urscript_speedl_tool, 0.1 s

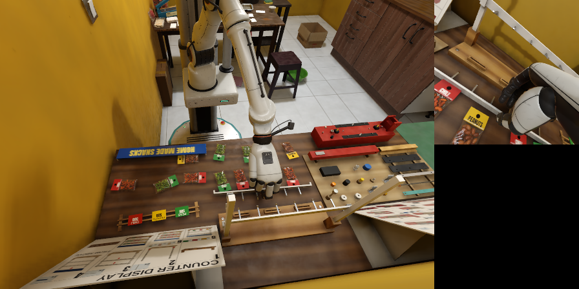R 190 699 332, 0 100 -7, 11 -7 -99, 20, tips 21 46 177, 34 88 178, 9 87 178, -14 57 94, -30 55 85. Base. Camera 743, 1 79 61, 100 -1 0

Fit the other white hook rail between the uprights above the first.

speedl(in_tool([0.000, -0.004, 0.045, 0.00, 0.00, 0.00]), a=5)
rq_move(216)
set_thumb([0.000, 0.000, 0.000])
set_index([0.000, 0.000, 0.000])
set_middle([0.000, 0.000, 0.000])
set_ring([0.000, 0.000, 0.000])
set_little([0.000, 0.000, 0.000])
set_base([0.000, 0.000, 0.00])
